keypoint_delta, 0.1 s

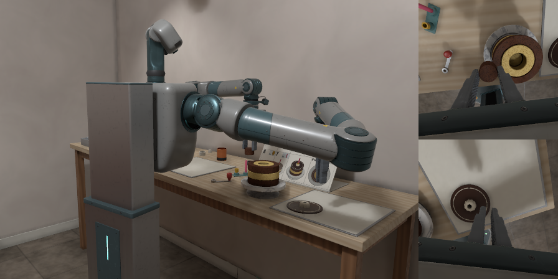R 405 345 1209, 0 100 0, 26 0 -97, 12. L 178 281 1489, -1 100 0, 70 1 -72, 41. Base. Camera 475, 0 17 99, 100 -1 0

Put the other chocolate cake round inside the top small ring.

R500500500500500500500500500 L541498456499500502505500496 B500500500
